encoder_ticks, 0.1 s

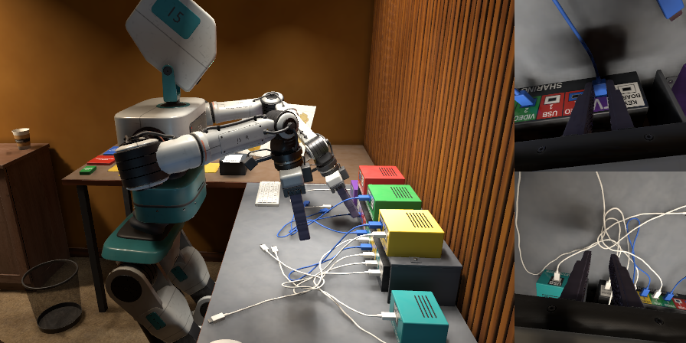R joints 124 67 -111 108 98 -86 35, 466 -339 188, 21 2 -98, -8 100 0, 30. L joints 97 15 -113 79 70 -59 74, 641 69 51, 51 1 -86, -1 100 0, 20. Torso joints 311. Base. Camera 453 -1187 634, -10 94 -33, 99 10 -2
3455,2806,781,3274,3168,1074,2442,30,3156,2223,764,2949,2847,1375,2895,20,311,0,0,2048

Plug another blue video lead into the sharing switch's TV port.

3455,2806,781,3274,3168,1074,2442,30,3155,2228,764,2955,2839,1377,2900,0,311,0,0,2048
